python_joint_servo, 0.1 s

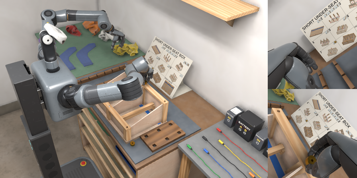R joints 111 75 -109 125 76 -39 52, 565 -96 208, -1 1 -100, 87 49 -1, 18, tips 15 28 123, 25 62 124, 6 62 124, -13 42 57. L joints 121 89 -116 97 -83 52 -149, 600 277 274, 0 -1 -100, -100 -2 0, 54, tips 17 13 122, 24 -58 126, 6 -57 124, -12 -33 68. Torso joints 648. Base. Camera -204 -1165 1196, 42 66 -62, 84 -54 1
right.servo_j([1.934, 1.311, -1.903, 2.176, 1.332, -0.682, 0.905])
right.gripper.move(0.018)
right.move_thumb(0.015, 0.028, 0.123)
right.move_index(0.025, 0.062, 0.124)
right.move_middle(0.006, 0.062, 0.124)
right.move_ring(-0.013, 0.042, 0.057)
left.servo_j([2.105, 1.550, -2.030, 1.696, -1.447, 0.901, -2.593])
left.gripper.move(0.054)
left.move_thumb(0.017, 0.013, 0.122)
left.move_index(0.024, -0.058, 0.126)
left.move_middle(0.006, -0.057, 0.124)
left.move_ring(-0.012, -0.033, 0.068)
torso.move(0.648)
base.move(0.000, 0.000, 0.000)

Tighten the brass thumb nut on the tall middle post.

right.servo_j([1.936, 1.303, -1.907, 2.183, 1.277, -0.723, 1.004])
right.gripper.move(0.003)
right.move_thumb(0.021, 0.057, 0.111)
right.move_index(0.024, 0.047, 0.118)
right.move_middle(0.006, 0.047, 0.117)
right.move_ring(-0.013, 0.041, 0.058)
left.servo_j([2.106, 1.548, -2.030, 1.697, -1.448, 0.902, -2.590])
left.move_index(0.024, -0.057, 0.126)
left.move_middle(0.006, -0.058, 0.124)
left.move_ring(-0.013, -0.034, 0.068)
